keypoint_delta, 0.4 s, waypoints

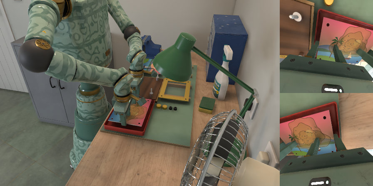R -68 593 695, 3 99 14, -25 14 -96, 48. L -28 596 845, -4 99 -13, -25 -14 -96, 48. Base. Camera 1534, -1 56 83, 100 1 0

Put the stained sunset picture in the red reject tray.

R500517500499500497502499506 L498517496501499503498499494 B500500500
